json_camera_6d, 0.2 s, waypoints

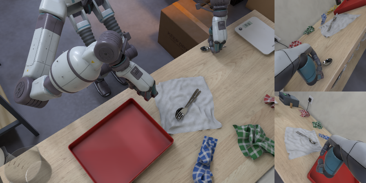R 16 7 938, 0 50 87, 83 49 -28, 4, tips 24 41 133, 27 76 136, 9 54 93. L 380 -217 1209, 1 50 87, -20 -85 49, 0, tips 24 -46 133, 28 -67 135, 9 -54 80. Base. Camera 1790, 0 -50 -87
{"right": {"position": [0.016, 0.007, 0.938], "rotation": [0.565, -0.717, 0.408, 0.825, 0.489, -0.283], "gripper": 0.004, "thumb": [0.024, 0.041, 0.133], "index": [0.027, 0.076, 0.136], "middle": [0.009, 0.054, 0.093]}, "left": {"position": [0.380, -0.217, 1.209], "rotation": [-0.980, 0.175, -0.093, -0.198, -0.847, 0.493], "gripper": 0.000, "thumb": [0.024, -0.046, 0.133], "index": [0.028, -0.067, 0.135], "middle": [0.009, -0.054, 0.080]}, "base": [0.000, 0.000, 0.000]}

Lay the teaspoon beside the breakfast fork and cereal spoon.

{"right": {"position": [0.016, 0.007, 0.938], "rotation": [0.565, -0.717, 0.408, 0.825, 0.489, -0.283], "gripper": 0.004, "thumb": [0.024, 0.041, 0.133], "index": [0.027, 0.076, 0.136], "middle": [0.009, 0.054, 0.093]}, "left": {"position": [0.380, -0.217, 1.209], "rotation": [-0.980, 0.175, -0.093, -0.198, -0.847, 0.493], "gripper": 0.000, "thumb": [0.024, -0.049, 0.131], "index": [0.028, -0.063, 0.134], "middle": [0.009, -0.055, 0.079]}, "base": [0.000, 0.000, 0.000]}
